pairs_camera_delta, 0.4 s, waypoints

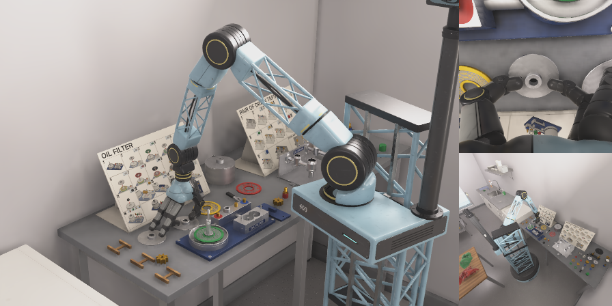R -165 250 2359, -1 91 41, -73 27 -62, 43, tips 0 -34 158, 30 124 157, 0 32 160, -30 122 160. Base. Camera 1209, 1 -91 -41

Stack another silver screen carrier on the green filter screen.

position x=+0 y=+0 z=+0 grip=-10 thumb thumb_x=+0 thumb_y=+6 thumb_z=+0 index index_x=+0 index_y=+0 index_z=+0 middle middle_x=+0 middle_y=-5 middle_z=+0 ring ring_x=+0 ring_y=+4 ring_z=-4 | base forward=+0 left=+0 turn_left=+0.0
